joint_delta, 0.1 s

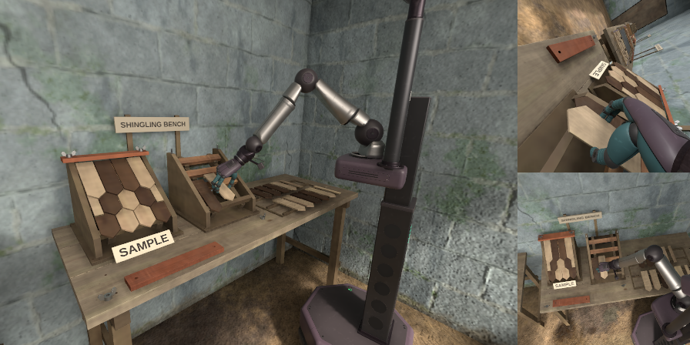R joints -28 54 10 89 -48 -7 -8, 560 383 919, 42 -8 -90, 18 98 0, 53, tips 15 12 124, 24 80 125, 7 80 125, -10 43 56, -22 42 51. Torso joints 770. Base. Camera -170 1168 1264, 55 -80 -25, -82 -57 4

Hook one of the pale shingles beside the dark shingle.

R496500494501504496498485t502518497i499491499m500491498r500500500l501499500
